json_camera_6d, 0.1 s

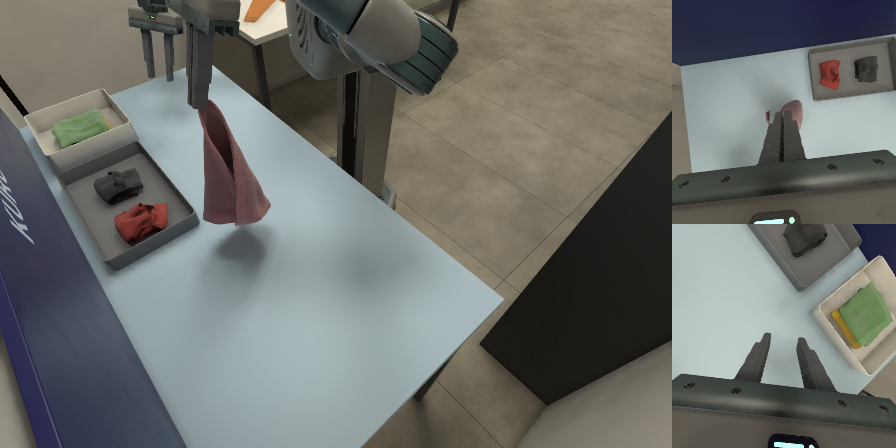R -512 -435 1092, -16 83 53, -98 -18 -3, 43. L -226 -205 613, -26 76 60, -66 -59 47, 2. Base. Camera 765, 0 -62 -79
{"right": {"position": [-0.512, -0.435, 1.092], "rotation": [-0.072, 0.530, -0.845, -0.984, -0.176, -0.027], "gripper": 0.043}, "left": {"position": [-0.226, -0.205, 0.613], "rotation": [-0.705, 0.276, -0.654, -0.662, -0.588, 0.466], "gripper": 0.002}, "base": [0.000, 0.000, 0.000]}

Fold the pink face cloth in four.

{"right": {"position": [-0.480, -0.428, 1.083], "rotation": [-0.175, 0.481, -0.859, -0.974, -0.213, 0.079], "gripper": 0.044}, "left": {"position": [-0.243, -0.234, 0.631], "rotation": [-0.705, 0.278, -0.653, -0.662, -0.589, 0.463], "gripper": 0.002}, "base": [0.000, 0.000, 0.000]}
